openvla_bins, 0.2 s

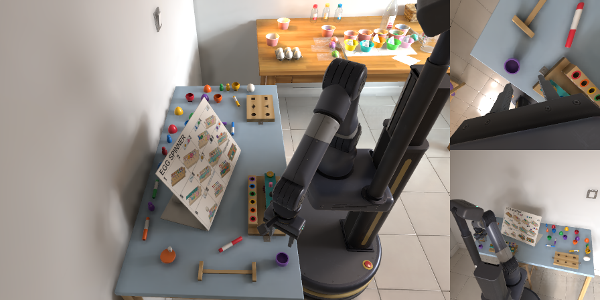R 175 272 949, 5 71 71, -81 -38 44, 56. Base. Camera 957, -5 -71 -70

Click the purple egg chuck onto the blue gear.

129 149 119 127 124 124 129 128 128 128
